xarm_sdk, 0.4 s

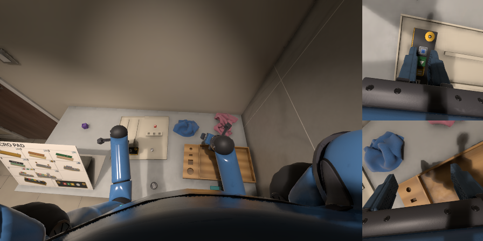R 384 -214 162, 49 -9 -87, -47 -86 -18, 94. L 445 313 56, 5 33 -94, 99 -14 0, 22. Base. Camera 99 -10 840, 53 -7 -84, -14 -99 0
right.set_servo_cartesian([383.9, -213.8, 162.0, -168.1, -27.9, -34.0])
right.set_gripper_position(850)
left.set_servo_cartesian([444.5, 312.6, 55.8, 179.8, -19.5, 82.1])
left.set_gripper_position(203)
base.move(0.0, 0.0, 0.0)

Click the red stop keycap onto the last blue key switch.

right.set_servo_cartesian([384.0, -213.8, 161.9, -168.1, -27.9, -34.0])
left.set_servo_cartesian([461.8, 290.5, 71.0, 180.1, -19.6, 82.0])
left.set_gripper_position(239)
base.move(-0.1, 0.1, 0.0)
